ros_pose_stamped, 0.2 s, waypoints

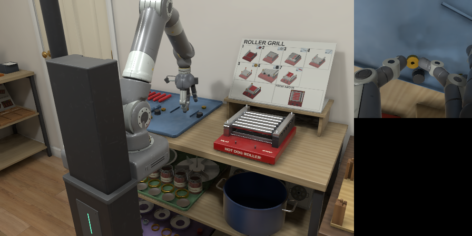R 573 146 64, 0 0 -100, 92 40 0, 19, tips 0 -23 175, 30 100 174, 0 20 177, -30 108 170. Base. Camera -592 -725 620, 72 58 -39, 61 -79 -5
pose: {position: {x: 0.5728, y: 0.1461, z: 0.0644}, orientation: {x: -0.548, y: -0.836, z: 0.000, w: 0.000}}
gripper: {position: 0.0195}
thumb: {thumb_x: 0.0000, thumb_y: -0.0231, thumb_z: 0.1753}
index: {index_x: 0.0303, index_y: 0.1003, index_z: 0.1742}
middle: {middle_x: 0.0000, middle_y: 0.0197, middle_z: 0.1774}
ring: {ring_x: -0.0303, ring_y: 0.1077, ring_z: 0.1705}
base: {forward: 0.0000, left: 0.0000, turn_left: 0.000}

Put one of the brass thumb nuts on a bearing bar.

pose: {position: {x: 0.5559, y: 0.1035, z: 0.0833}, orientation: {x: -0.422, y: -0.906, z: 0.000, w: 0.000}}
gripper: {position: 0.0048}
thumb: {thumb_x: 0.0000, thumb_y: -0.0135, thumb_z: 0.1724}
index: {index_x: 0.0303, index_y: 0.0981, index_z: 0.1755}
middle: {middle_x: 0.0000, middle_y: 0.0039, middle_z: 0.1714}
ring: {ring_x: -0.0303, ring_y: 0.1077, ring_z: 0.1695}
